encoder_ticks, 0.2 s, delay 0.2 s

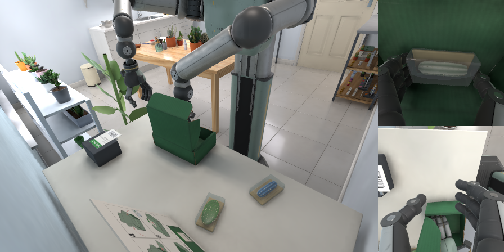R joints 109 43 -118 107 -72 9 -32, 510 -246 966, -1 0 -100, -100 -6 1, 51, tips 0 -36 145, 23 33 147, 0 33 146, -23 33 146. L joints 92 4 -122 93 -58 -15 91, 523 0 828, 26 1 -97, -5 100 0, 103, tips 0 63 145, 23 -58 146, 0 -58 146, -23 -58 146. Torso joints 771. Base. Camera 949 490 1386, -58 -57 -58, -66 75 -9
3288,2541,703,3268,1231,2149,1689,51,0,-36,145,23,33,147,0,33,146,-23,33,146,3091,2097,663,3105,1383,1877,3085,103,0,63,145,23,-58,146,0,-58,146,-23,-58,146,771,0,0,2048

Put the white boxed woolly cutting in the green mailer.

3288,2541,703,3269,1231,2149,1690,51,0,-35,145,23,33,147,0,33,146,-23,33,146,3129,2115,695,3160,1341,1890,3117,107,0,65,145,23,-60,146,0,-60,146,-23,-60,146,771,0,0,2048
